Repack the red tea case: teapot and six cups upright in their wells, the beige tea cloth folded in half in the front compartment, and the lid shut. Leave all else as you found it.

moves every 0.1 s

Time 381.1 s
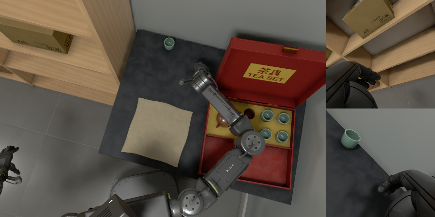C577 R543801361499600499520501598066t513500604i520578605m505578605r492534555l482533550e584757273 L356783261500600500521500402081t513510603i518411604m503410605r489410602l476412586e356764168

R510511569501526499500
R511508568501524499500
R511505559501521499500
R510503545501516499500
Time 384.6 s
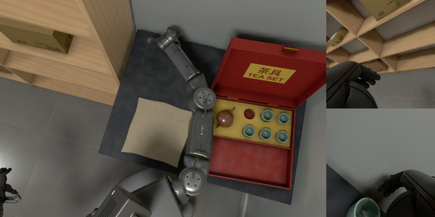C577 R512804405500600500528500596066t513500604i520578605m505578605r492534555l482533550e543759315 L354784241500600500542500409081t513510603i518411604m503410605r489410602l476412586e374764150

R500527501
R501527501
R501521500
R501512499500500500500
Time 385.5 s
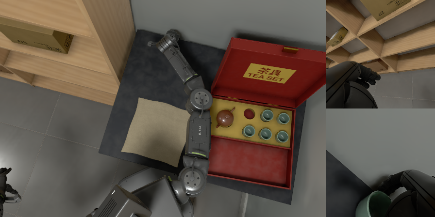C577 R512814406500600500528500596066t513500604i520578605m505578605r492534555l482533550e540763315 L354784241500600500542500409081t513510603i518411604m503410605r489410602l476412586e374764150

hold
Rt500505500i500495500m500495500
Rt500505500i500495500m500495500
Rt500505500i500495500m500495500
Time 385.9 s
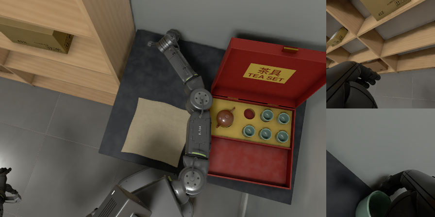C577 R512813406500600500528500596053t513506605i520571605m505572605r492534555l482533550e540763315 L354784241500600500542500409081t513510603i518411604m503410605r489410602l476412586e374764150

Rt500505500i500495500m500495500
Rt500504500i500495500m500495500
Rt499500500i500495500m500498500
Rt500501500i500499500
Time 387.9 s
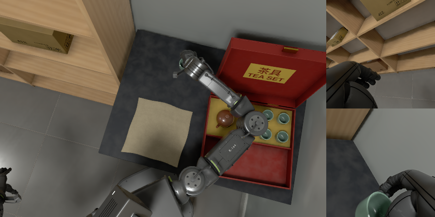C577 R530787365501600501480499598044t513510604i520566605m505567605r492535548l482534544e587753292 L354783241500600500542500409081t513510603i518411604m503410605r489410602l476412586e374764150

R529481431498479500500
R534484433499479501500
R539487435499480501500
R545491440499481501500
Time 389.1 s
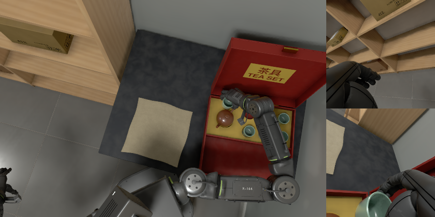C577 R577787321500600500433500574044t513510604i520566605m505567605r492535548l482534544e607748234 L354783241500600500542500409081t513510603i518411604m503410605r489410602l476412586e374764150

R569524482500490500500e498515483
R567528484500490500500
R564531486500491499500e500509499
R555532489499492499500e500503503
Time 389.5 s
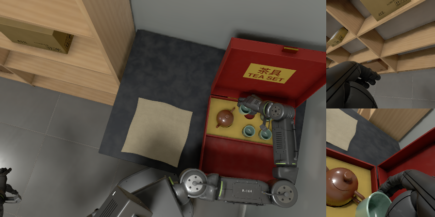C577 R598796317499600500425499566044t513510604i520566605m505567605r492535548l482534544e606752230 L354783241500600500542500409081t513510603i518411604m503410605r489410602l476412586e374764150

R542531493e501499508
R527524496500496499500
R514515498500498499500
hold
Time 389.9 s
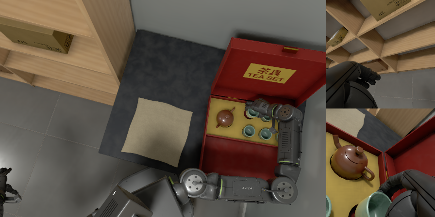C577 R606803315499600500423500563044t513510604i520566605m505567605r492535548l482534544e607753232 L354783241500600500542500409081t513510603i518411604m503410605r489410602l476412586e374764150

hold
R500500499
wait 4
R499499501
hold
hold
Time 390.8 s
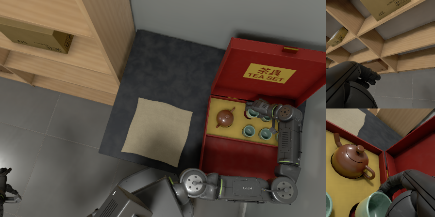C577 R606804315500600500423500563044t513510604i520566605m505567605r492535548l482534544e607753232 L354783241500600500542500409081t513510603i518411604m503410605r489410602l476412586e374764150

hold
hold
R499505500
R499510501
R499516501
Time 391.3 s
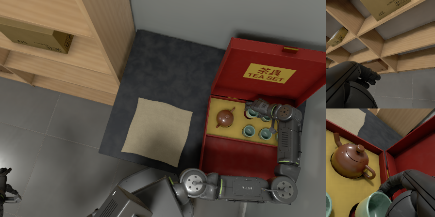C577 R606805315500600500423500563044t513510604i520566605m505567605r492535548l482534544e607753233 L354783241500600500542500409081t513510603i518411604m503410605r489410602l476412586e374764150

R500519501
R500519500
R500517500
R500512499
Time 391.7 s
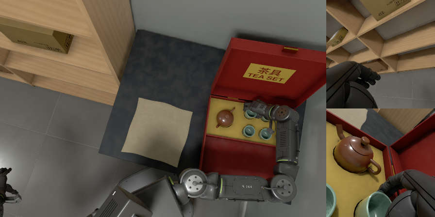C577 R606811316500600500422500563044t513510604i520566605m505567605r492535548l482534544e607754234 L354783241500600500542500409081t513510603i518411604m503410605r489410602l476412586e374764150

hold
hold
hold
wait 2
Li501500500r500507501l500501501
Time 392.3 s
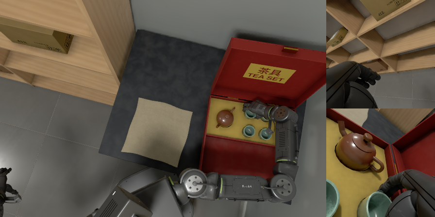C577 R606812316500600500423500563044t513510604i520566605m505567605r492535548l482534544e607755234 L354783241500600500542500409081t513510603i518411604m503410605r489410602l476412586e374764150

Lm501500500r500532497l501517506
Li502500500m502500500r501553476l505544499
Lr502547460l506553476
Lr501524458l504536460
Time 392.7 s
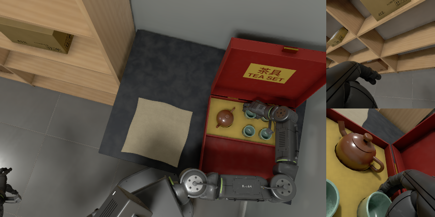C577 R606812316500600500423500563044t513510604i520566605m505567605r492535548l482534544e607755234 L354783241500600500542500409081t513510603i519411604m505410605r491454590l480444590e374764150

Lr501504475
Lr500500493
Lr500500498l501500497
Rt500510499i500495500m500495499 Lr500500498l501500498
Rt500499500i500499500m500499500 Lr500500498
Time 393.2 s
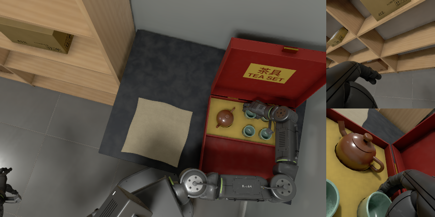C577 R606812315500600500423500563045t513510604i520567605m505568605r492535548l482534544e607755234 L354783241500600500542500409081t513511603i520411604m505410605r491467556l482468551e374764150

Ri500501500m500501500
R500500500t500499500i500502500m500502500
Rt500499500i500503500m500503500 Ll500499499
Rt500498500i500503500m500503500
Rt500492500i500508500m500508500r500500501l500500501
Ri500509500m500508500r500499505l500499504
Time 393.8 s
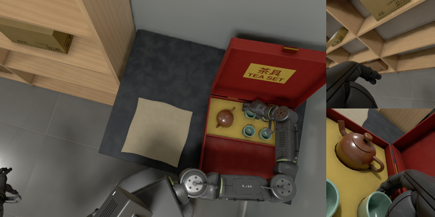C577 R606812316500600500423500563054t513505604i520572605m505573605r492535548l482534544e607755234 L354783241500600500542500409081t513511603i520411604m505410605r491467556l482467550e374764150

hold
hold
Rr500500502
Rr500500502l500500501
R500494500l500500501
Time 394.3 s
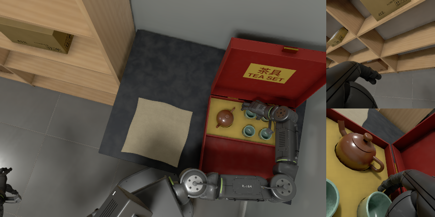C577 R606812316500600500423500563066t513500604i520578605m505579605r492534554l482533548e607755234 L354783241500600500542500409081t513511603i520411604m505410605r491467556l482467550e374764150

R500484500r500500502l500500501
R494473501l501500501
R484465502500501500500l501500501
R468463504500502500500l500500501
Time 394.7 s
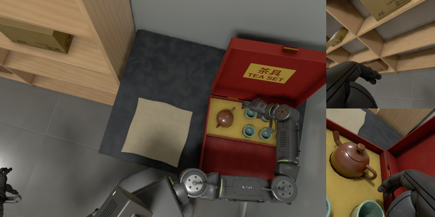C577 R604805316500600500423500564066t513500604i520578605m505579605r492534555l482533549e607753233 L354783241500600500542500409081t513511603i520411604m505410605r491467556l482467550e374764150

R452465507500503500500l500500501
R439469510500503500500
R431475512500504500500
R427481514500505501500
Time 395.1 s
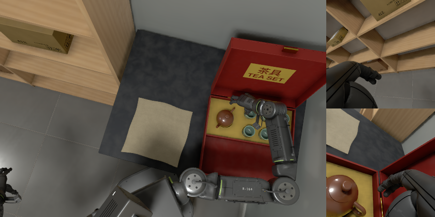C577 R586795319501600500425501566066t513500604i520578605m505579605r492534555l482533550e607748232 L354783241500600500542500409081t513511603i520411604m505410605r491467556l482467550e374764150

R425486515500507501500
R425489515500508501500
R424491515500509501500e500492531
R424493516501510501500e498494539
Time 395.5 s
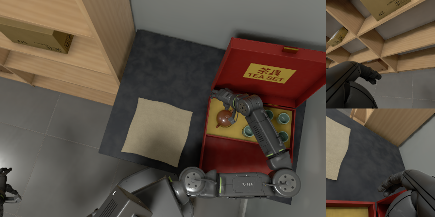C577 R564792324501600499431502573066t513500604i520578605m505579605r492534555l482533550e607744239 L354783241500600500542500409081t513511603i520411604m505410605r491467556l482467550e374764150

R423494516501511501500e496499547
R424495516501511501500e494504553
R425496515501511501500
R433496514501510501500
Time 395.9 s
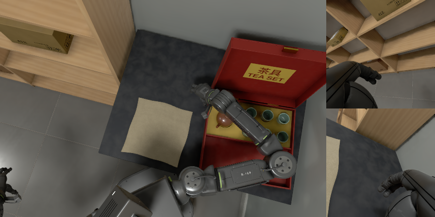C577 R541790330501600499440501580066t513500604i520578605m505579605r492534555l482533550e605745254 L354783241500600500542500409081t513511603i520411604m505410605r491467556l482467550e374764150

R444496511501509501500
R461496508
R477497504501504501500
hold
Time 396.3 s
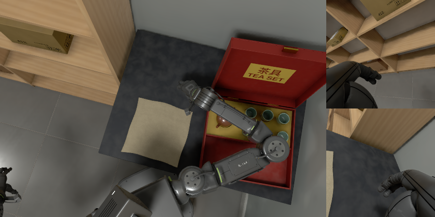C577 R528790332501600500445501584066t513500604i520578605m505579605r492534555l482533550e602747268 L354784241500600500542500409081t513511603i520411604m505410605r491467556l482467550e374764150

hold
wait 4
R501500499
R502500499
hold
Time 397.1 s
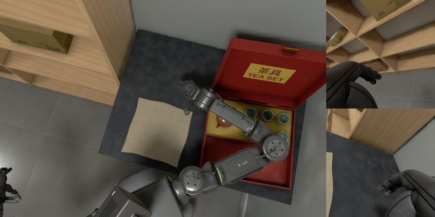C577 R528790333500600500446500584066t513500604i520578605m505579605r492534555l482533550e601747269 L354783241500600500542500409081t513511603i520411604m505410605r491467556l482467550e374764150

hold
hold
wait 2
L501501500501499499500
L501502500501499498500
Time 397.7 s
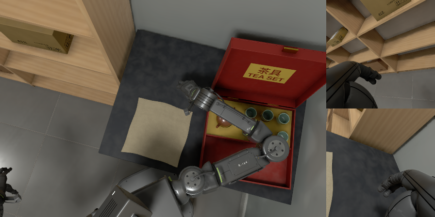C577 R528790333500600500446500584066t513500604i520578605m505579605r492534555l482533550e601747268 L354784241501600500542500409081t513511603i520411604m505410605r491467556l482467550e374764150

L502505501502498496500e501508501
L503507502503496494500e501512503
L504510504504495492500e502518503
L506513507505494490500e502521505
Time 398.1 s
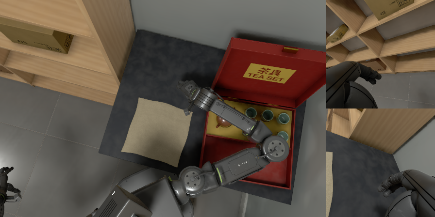C577 R528790332500600500445500584066t513500604i520578605m505579605r492534555l482533550e601747268 L355786242507600503546500411081t513511603i520411604m505410605r491467556l482467550e375767150

L508515511506494488500e502524507
L512517515507494486500e502528510
L515518520508494484500e502531514
L520519526509494482500e502534518
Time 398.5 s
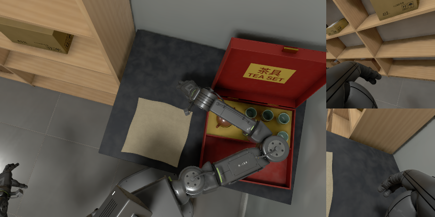C577 R528790332500600500445500584066t513500604i520578605m505579605r492534555l482533550e601748268 L359791247521597511551498414081t513511603i520411604m505410605r491467556l482467550e375774153

L525518533510495480500e501536524
L532516541510497479500e500538531
L539513548510500478500e498538539
L546509555509502478500e497537547
